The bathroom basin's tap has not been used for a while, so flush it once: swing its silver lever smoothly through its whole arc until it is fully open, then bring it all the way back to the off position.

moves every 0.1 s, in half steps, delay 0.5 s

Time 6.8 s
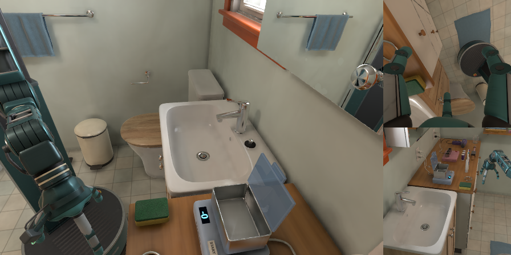C536 R436627321500600498424502565148t500416653i573542653m427542653e380576384

hold
R507494510498496498500t500506500i495497500m505497500
R519486527496488496500t500512500i490494500m510494500
R535476552492478494500t500511500i490494500m510494500
R552468573489472489500t500509500i491495500m509495500
R559466587487466489500t500506500i491495500m509495500
R561466592487464487500t500505500i491495500m509495500
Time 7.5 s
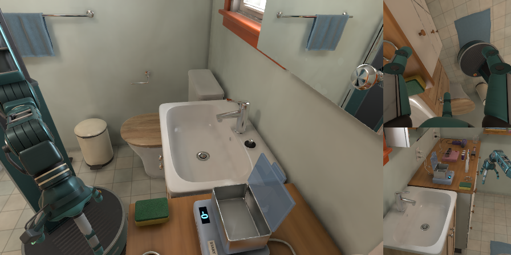C536 R436627321500600498424502565148t500416653i573542653m427542653e380576384

R561466590487464487500t500505500i491495500m509495500
R561470590487464487500t500507500i491495500m509495500
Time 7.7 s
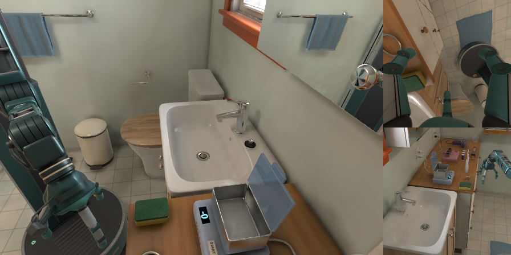C536 R437626323502600497422503562139t500422653i567539653m433539653e380577386

R561472592487464487500t500508500i491495500m509495500
R559472591487464487500t500508500i490494500m510494500
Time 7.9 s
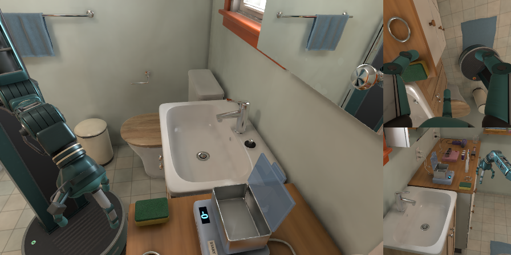C536 R444622332507599492415510552123t500430653i560535653m440535653e379578390

R559474593489464487500t500508500i490494500m510494500
R561476594489464487500t500508500i490494500m510494500
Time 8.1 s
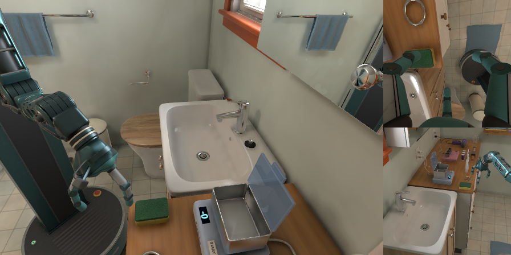C536 R450618342512599488410516540112t500433653i555531653m445531653e377579394

R561476592487464487500t500508500i490494500m510494500
R561476592487464487500t500509500i489494500m511494500
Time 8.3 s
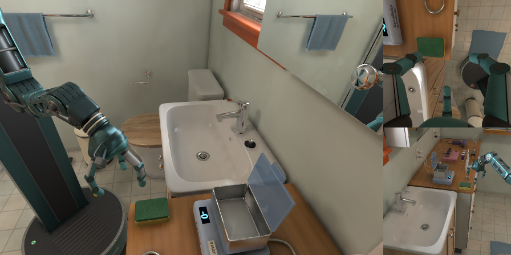C536 R455616349517598485407520530104t500436653i551529653m449529653e376580398

R561478592487464487500t500512500i495497500m505497500
R561480592489464487500t500512500i495497500m505497500
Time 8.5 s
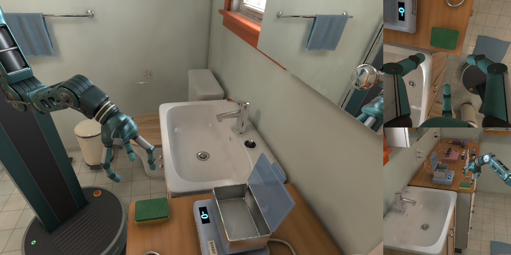C536 R463612360524595483405527513089t500442653i544525653m456525653e375580400

R561482592489464487500t500512500
R563482592489464487500t500508498i487493496m513493496
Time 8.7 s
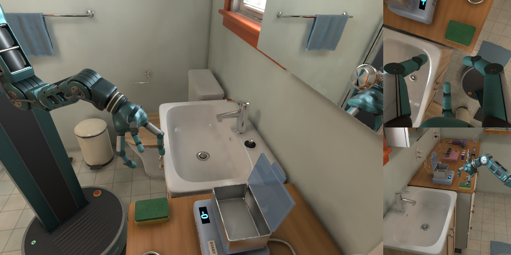C536 R469610370530594482405531500077t500448653i538522653m462522653e376580402

R563482592487464487500t500503500i499499500m501499500
R563484592487464487500t500501500
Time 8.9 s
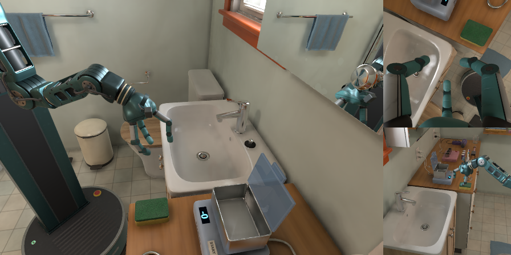C536 R476607380537591481407535486063t500453653i532518653m468518653e377580403

R563486590487464487500m495503501
R565486590487464487500t500501500
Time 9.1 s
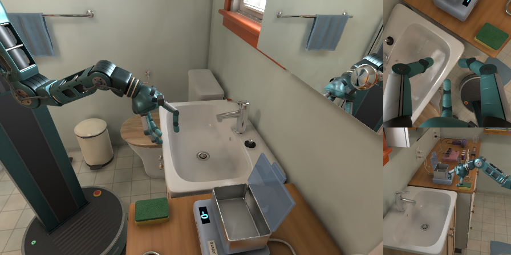C536 R482605389543588482411538473055t500461653i530517653m470517653e379580404

R567486588489462487500i501501500
R567488588489462487500
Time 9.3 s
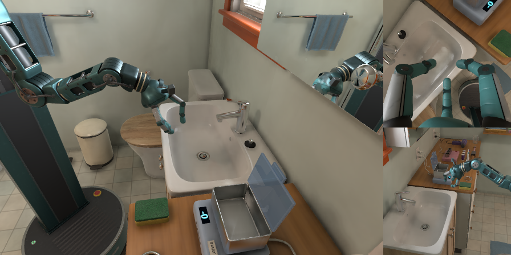C536 R489603399549586484417540460042t500467652i524514651m476514651e382579405

R567490586487464487500
R571492586487464487500
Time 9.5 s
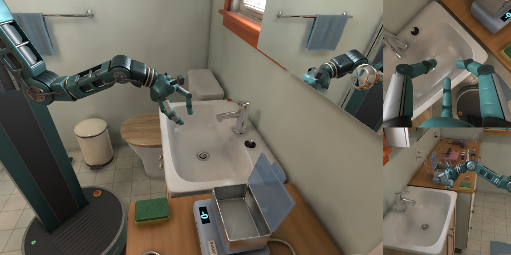C536 R496601408554583486425541448047t500467653i527515653m474515653e386578407

R570494576489466487500
R565498562491470489500
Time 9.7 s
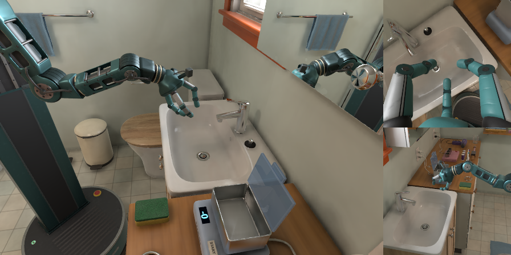C536 R503600418560580489434541437048t500467653i528516653m472516652e391577409

R554502543492476492500
R543504524494482494500
